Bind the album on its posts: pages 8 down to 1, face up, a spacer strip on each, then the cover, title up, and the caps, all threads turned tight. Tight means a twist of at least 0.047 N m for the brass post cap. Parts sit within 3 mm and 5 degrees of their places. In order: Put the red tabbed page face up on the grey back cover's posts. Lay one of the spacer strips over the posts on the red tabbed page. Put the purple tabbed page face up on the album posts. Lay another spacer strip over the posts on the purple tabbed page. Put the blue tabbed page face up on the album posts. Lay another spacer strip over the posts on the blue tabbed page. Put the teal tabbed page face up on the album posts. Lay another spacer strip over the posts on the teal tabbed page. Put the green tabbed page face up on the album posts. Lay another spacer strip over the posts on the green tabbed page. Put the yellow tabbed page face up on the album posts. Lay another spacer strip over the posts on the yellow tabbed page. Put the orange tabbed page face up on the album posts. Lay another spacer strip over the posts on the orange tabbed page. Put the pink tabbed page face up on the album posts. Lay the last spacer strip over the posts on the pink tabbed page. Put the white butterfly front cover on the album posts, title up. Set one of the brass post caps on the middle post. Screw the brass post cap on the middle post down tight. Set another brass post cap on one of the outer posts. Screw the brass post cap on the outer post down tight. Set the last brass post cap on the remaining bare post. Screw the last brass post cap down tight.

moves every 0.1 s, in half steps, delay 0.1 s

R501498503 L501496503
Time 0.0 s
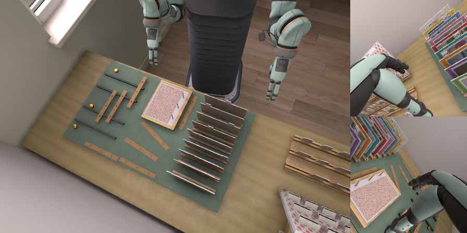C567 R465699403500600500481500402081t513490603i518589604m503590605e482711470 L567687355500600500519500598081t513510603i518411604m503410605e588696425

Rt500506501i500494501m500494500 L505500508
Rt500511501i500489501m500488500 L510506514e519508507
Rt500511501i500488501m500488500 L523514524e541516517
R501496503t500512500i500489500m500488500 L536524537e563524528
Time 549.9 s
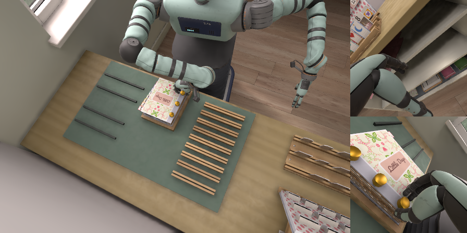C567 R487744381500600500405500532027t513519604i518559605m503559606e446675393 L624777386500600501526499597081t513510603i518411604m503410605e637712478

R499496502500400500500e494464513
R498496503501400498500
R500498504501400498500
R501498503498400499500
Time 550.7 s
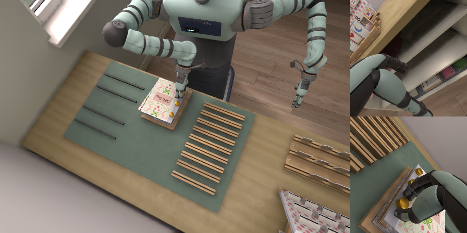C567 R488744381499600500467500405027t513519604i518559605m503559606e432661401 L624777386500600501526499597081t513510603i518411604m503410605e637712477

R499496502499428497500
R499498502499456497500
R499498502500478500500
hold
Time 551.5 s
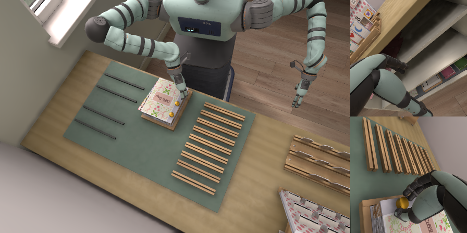C567 R488744381500600500526500403027t513519604i518559605m503559606e416663408 L624777386500600501526499597081t513510603i518411604m503410605e637712477

Rt500505500m500494500
Rt500505500i500496500m500495500
Rt500499500i500496500m500495500
Ri500496500m500495500
Rt500504499i500499500m500499500
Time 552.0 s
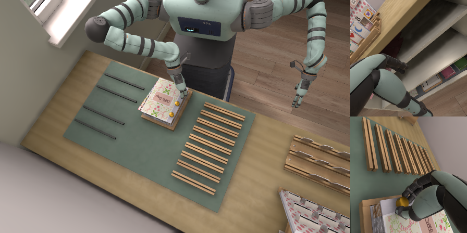C567 R488744381500600500526500403018t513522605i518554605m504551606e416663408 L624777386500600501526499597081t513510603i518411604m503410605e637712477

Rt501511498i500497499m500499499
Rt501516496i499494498m500498498
Rt501516496m500496498
R499498502500502500500i499492498m500494498
R499498502500514500500t501512496m500495498
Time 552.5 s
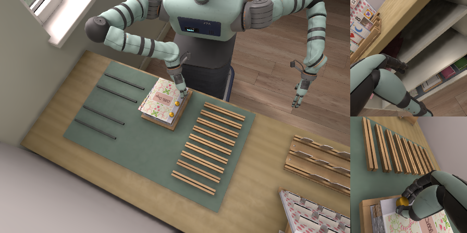C567 R487744382500600500526500403015t513525605i518553605m503551605e416663408 L624777386500600501526499597081t513510603i518411604m503410605e637712477

R497498501500530500500t501510497i500494498m501496498
R497498501500558500500
R499498502500584500500t500511497
R499498502500596500500m500497499
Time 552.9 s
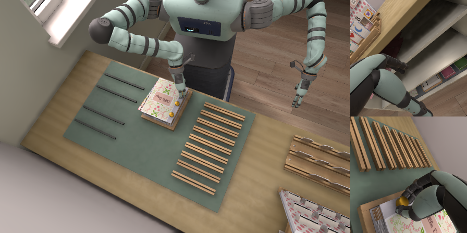C567 R487744381500600500501500400015t513524605i518553605m504551605e422662404 L624777386500600501526499597081t513510603i518411604m503410605e637712477

R499498502499596502500t500513496i500493498m500496499
R499496502499598502500t501515496
R497496501500598500500i499492497m500495498
R497498501500596500500
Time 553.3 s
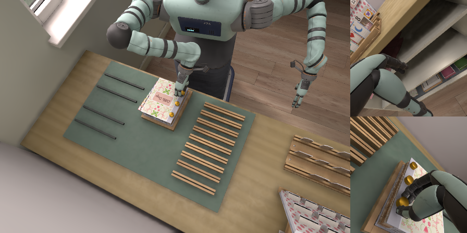C567 R487744381500600500433500425015t512524605i518553605m504551605e439663398 L624777386500600501526499597081t513510603i518411604m503410605e637712477

R497498501499596502500i499492498
R499498502499596502500i500493498
R499498502500596500500e504542486
R497498501498596499500
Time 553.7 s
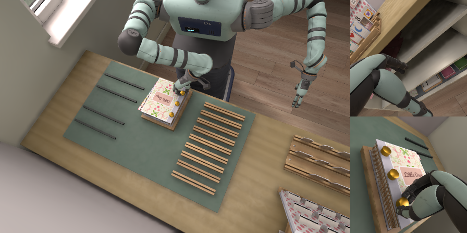C567 R487744381499600500400500490015t512525605i518553605m503551605e447669394 L624777386500600501526499597081t513510603i518411604m503410605e637712477

R497498501498596499500
R496498502500596500500
R496498502500594500500e463566495
R497498501500596500500
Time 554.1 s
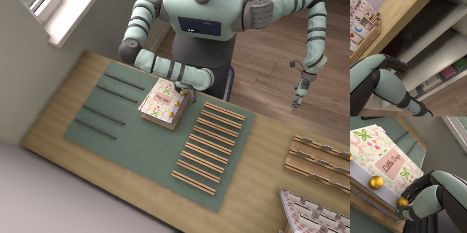C567 R487744381500600500420500560015t512525605i518553605m503551605e443679392 L624777386500600501526499597081t513510603i518411604m503410605e637712478

R497498501500592500500
R496498502500570500500
R498498503498546499500
R498496503498522499500t504515496
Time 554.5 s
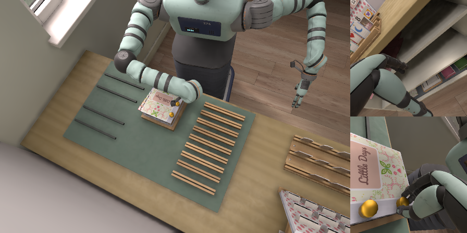C567 R487744381500600501473499596015t512525605i518553605m503552605e433694393 L624777386500600501526499597081t513510603i518411604m503410605e637712478

hold
hold
R499498502498512499500
R497498501498530499500
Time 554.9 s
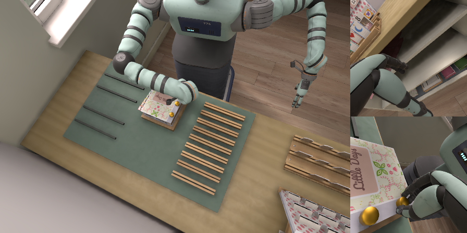C567 R487744382500600501484499599014t513525605i518553605m503551605e431697394 L624777386500600501526499597081t513510603i518411604m503410605e637712478

R496498502498558499500
R498498503500578500500e461580528
R496498502500566500500
R498498503498478499500
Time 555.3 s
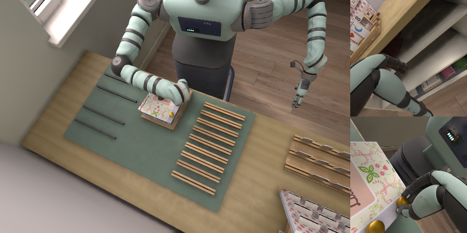C567 R487744381500600500524500597014t513525605i518553605m503551605e425708397 L624777386500600501526499597081t513510603i518411604m503410605e637712478

hold
hold
hold
hold
